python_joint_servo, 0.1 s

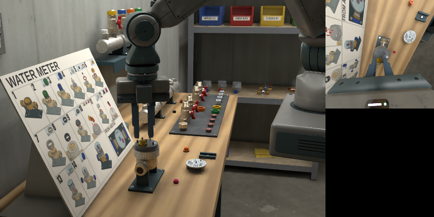R joints -72 44 -30 86 24 57 96, 413 461 118, 1 -1 -100, -86 -50 0, 20. Torso joints 508. Camera 54 1193 401, 38 -89 -27, -92 -39 -1
arm.servo_j([-1.255, 0.767, -0.520, 1.494, 0.412, 0.995, 1.672])
arm.gripper.move(0.020)
torso.move(0.508)

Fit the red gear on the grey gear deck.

arm.servo_j([-1.214, 0.693, -0.519, 1.610, 0.381, 0.951, 1.558])
